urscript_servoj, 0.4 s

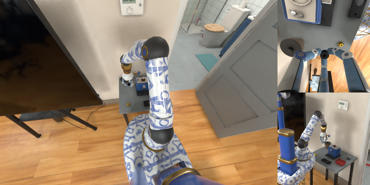R joints 13 35 21 102 -17 47 -128, 528 30 834, -1 0 -100, -81 58 0, 18, tips 0 -15 146, 16 10 146, -14 10 146. Torso joints 464. Base. Camera 7 127 1476, 53 -19 -83, -34 -94 0
servoj([0.2182, 0.6077, 0.3719, 1.7718, -0.2882, 0.8230, -2.2286])
rq_move(222)
set_thumb([0.000, -0.015, 0.146])
set_index([0.016, 0.010, 0.146])
set_middle([-0.014, 0.010, 0.146])
set_torso([0.464])
set_base([0.000, 0.000, 0.0000])

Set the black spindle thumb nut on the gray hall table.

servoj([0.0295, 0.7735, 0.2461, 1.8070, -0.2989, 0.6037, -1.9303])
rq_move(248)
set_thumb([0.001, -0.006, 0.141])
set_index([0.002, 0.003, 0.139])
set_middle([-0.001, 0.003, 0.139])
set_base([0.000, 0.000, 0.0002])
